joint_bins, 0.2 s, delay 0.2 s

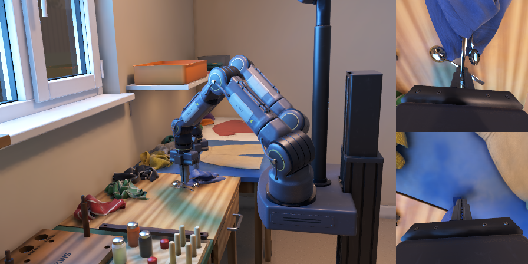R joints 13 43 -2 91 -26 44 -116, 500 -320 785, 0 0 -100, -87 -50 0, 2. L joints -44 66 -18 75 0 52 106, 489 -93 802, 0 0 -100, -95 32 0, 6. Torso joints 467. Base. Camera 41 1355 1353, 25 -94 -23, -97 -25 -4

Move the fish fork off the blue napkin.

128 128 128 128 128 128 128 0 129 126 128 131 127 127 132 0 128 128 128 128
